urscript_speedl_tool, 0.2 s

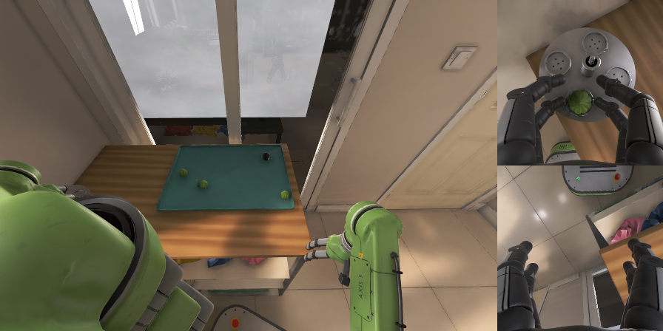R 253 603 175, 0 100 0, -91 0 42, 126, tips 18 -74 147, 18 74 147, -18 74 147, -18 -74 147. L -602 502 300, -47 84 28, 52 0 86, 41, tips 18 29 146, 18 -28 146, -18 -29 146, -18 30 146. Base. Head 25 46. Camera 663, 0 72 70, 100 0 0

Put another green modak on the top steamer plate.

speedl(in_tool([0.000, 0.000, 0.000, 0.00, 0.00, 0.00]), a=5) # right
rq_move(0) # right
set_thumb([0.000, 0.000, 0.000]) # right
set_index([0.000, 0.000, 0.000]) # right
set_middle([0.000, 0.000, 0.000]) # right
set_ring([0.000, 0.000, 0.000]) # right
speedl(in_tool([0.018, 0.001, -0.031, 0.00, 0.00, 0.00]), a=5) # left
rq_move(169) # left
set_thumb([0.000, 0.000, 0.000]) # left
set_index([0.000, 0.000, 0.000]) # left
set_middle([0.000, 0.000, 0.000]) # left
set_ring([0.000, 0.000, 0.000]) # left
set_base([0.000, 0.000, 0.00])
set_head([0.00, 0.00])
